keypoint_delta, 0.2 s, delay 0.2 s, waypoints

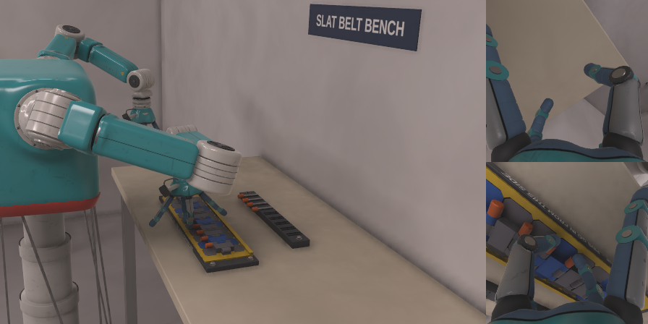R -124 554 1310, 7 100 -4, -28 6 96, 27, tips 0 -21 123, 91 0 113, 0 20 123, -95 0 110. L -317 479 1776, 1 100 0, -93 1 -36, 62, tips 0 37 123, 97 0 108, 0 -38 123, -96 0 108. Base. Camera 586, 1 29 96, 100 -3 0

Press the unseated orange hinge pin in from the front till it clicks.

R506500501503499497503500506t500500500i504500496m500502501r499500499 L502500501499500498499501499t500500500i500500500m500500500r500500500 B501500500
